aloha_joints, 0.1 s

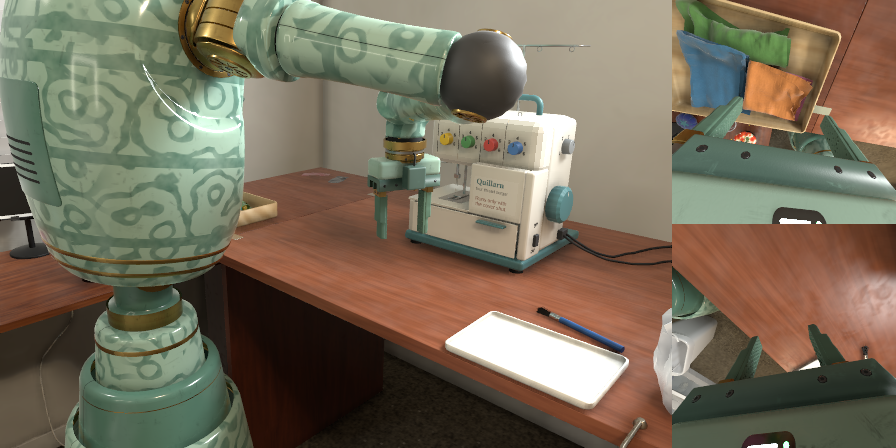R joints 70 74 -83 134 100 -98 24, 332 -301 124, 1 -1 -100, 92 -38 1, 66. L joints 92 73 -100 137 107 -97 -84, 334 286 160, 0 0 -100, 3 -100 0, 110. Torso joints 317. Base. Camera -355 -870 416, 65 69 -31, 73 -68 0
[1.612, 1.266, -1.743, 2.385, 1.876, -1.699, -1.458, 1.00, 1.218, 1.296, -1.450, 2.347, 1.737, -1.707, 0.412, 0.60, 0.317, 0.000, 0.000, 0.000]

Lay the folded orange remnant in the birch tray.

[1.639, 1.129, -1.726, 2.399, 1.928, -1.745, -1.414, 1.00, 1.218, 1.296, -1.449, 2.346, 1.737, -1.705, 0.410, 0.60, 0.317, 0.000, 0.000, 0.000]
